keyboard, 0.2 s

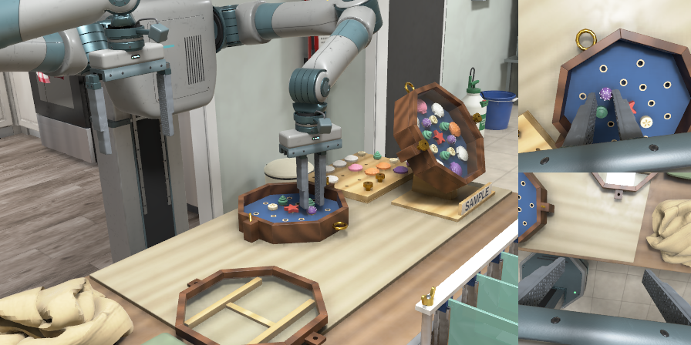R -240 300 1041, 0 100 0, -70 0 -72, 128. L 93 508 1196, 0 100 0, -91 0 -41, 27. Base. Camera 566, -2 34 94, 100 5 0

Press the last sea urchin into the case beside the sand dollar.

L> d20 r20 w27 z3
